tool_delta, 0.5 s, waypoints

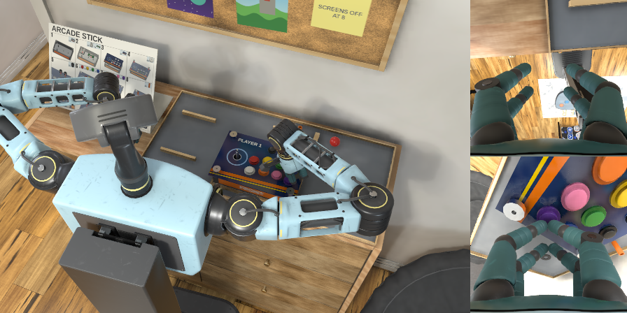R 165 1127 761, 23 97 10, -36 -1 93, 0, tips 18 -9 130, 19 7 130, -19 7 130, -19 -8 130. L -355 1066 849, 0 100 0, 90 0 -43, 44, tips 18 30 131, 19 -30 132, -19 -30 131, -19 30 131. Base. Camera 1227, -1 81 59, 100 1 0

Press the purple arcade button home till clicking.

R502499508500500500500t501506499i500493499m500491498r500508498 L500500500500500500501t500500500i500500500m500500500r500500500 B500500500
